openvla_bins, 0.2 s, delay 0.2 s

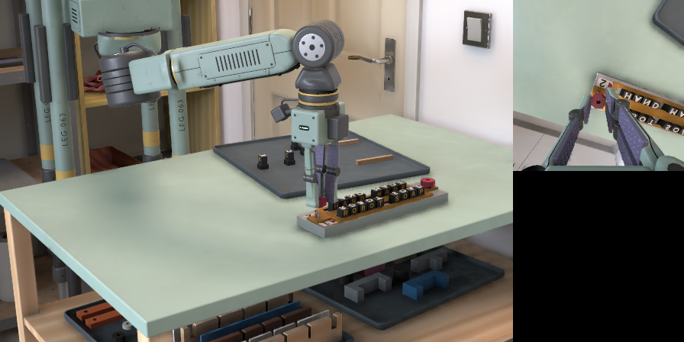R 101 36 1397, 2 95 31, 59 -26 77, 23. Base. Camera 534, -2 -95 -31

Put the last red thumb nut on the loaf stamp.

127 131 129 128 127 128 25 128 128 128
